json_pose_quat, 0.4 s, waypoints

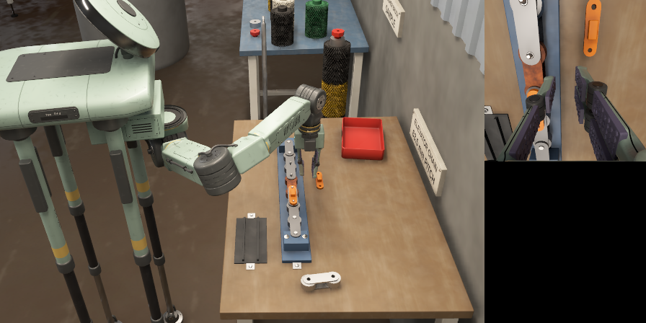R 638 -87 95, 0 0 -100, 99 -15 0, 24. Base. Camera 336 -1332 1069, 7 80 -59, 99 -12 -5
{"arm": {"position": [0.638, -0.087, 0.095], "rotation": [0.001, 0.757, 0.653, 0.002], "gripper": 0.024}, "base": [0.000, 0.000, 0.000]}

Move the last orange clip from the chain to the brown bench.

{"arm": {"position": [0.584, -0.141, 0.087], "rotation": [-0.001, 0.757, 0.653, -0.001]}}
